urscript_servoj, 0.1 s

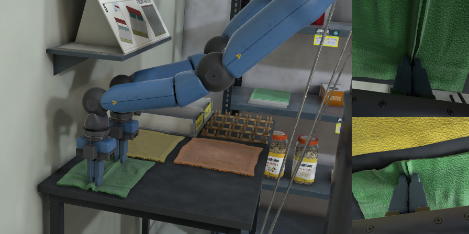R joints -22 37 40 0 -77 -55, 590 -7 836, 0 0 -100, -97 22 0, 7. L joints -6 37 40 0 -77 82, 628 162 836, 0 0 -100, -97 23 0, 7. Torso joints 767. Base. Camera 364 1333 1395, 5 -95 -30, -100 -6 6
servoj([-0.3865, 0.6501, 0.7012, 0.0027, -1.3501, -0.9580]) # right
rq_move(236) # right
servoj([-0.0986, 0.6493, 0.7026, -0.0031, -1.3498, 1.4397]) # left
rq_move(237) # left
set_torso([0.767])
set_base([0.000, 0.000, 0.0000])

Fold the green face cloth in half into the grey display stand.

servoj([-0.3861, 0.6541, 0.6866, 0.0027, -1.3436, -0.9603]) # right
rq_move(242) # right
servoj([-0.0976, 0.6545, 0.6893, -0.0046, -1.3419, 1.4413]) # left
rq_move(239) # left
set_base([0.000, 0.000, 0.0002])
